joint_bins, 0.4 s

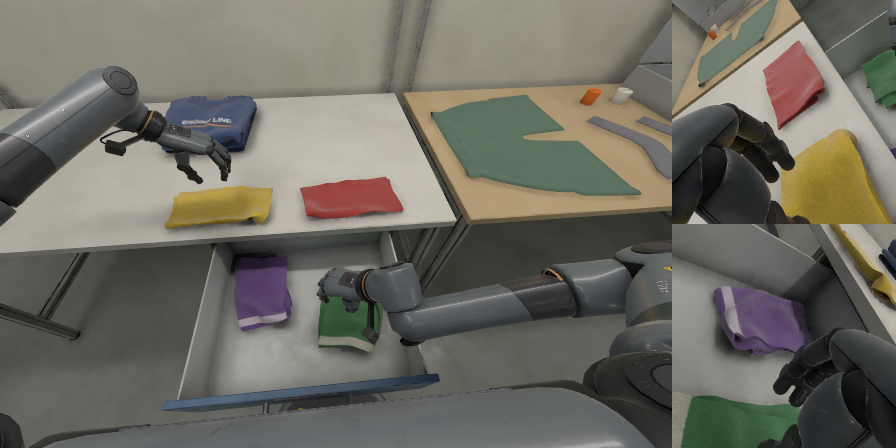R joints 42 64 -93 134 7 -42 54, 352 -32 762, 2 1 -100, 58 82 2, 41, tips 17 18 123, 26 76 124, 6 75 124, -15 77 121. L joints 57 65 -46 80 113 -75 -58, 626 262 946, 0 -3 -100, -19 98 -3, 42, tips 17 -18 124, 26 -76 125, 6 -76 125, -15 -76 121. Torso joints 617. Base. Head -5 52. Camera 125 -6 1365, 61 -5 -79, -9 -100 0

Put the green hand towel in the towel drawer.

168 107 107 105 182 151 77 110 128 128 128 128 128 128 128 128 128 128 128 128 128 128 128 128 128 128 128 112 128 128 128 128 128 128 128 128 128 128 128 128 128 128 128 128 128 128
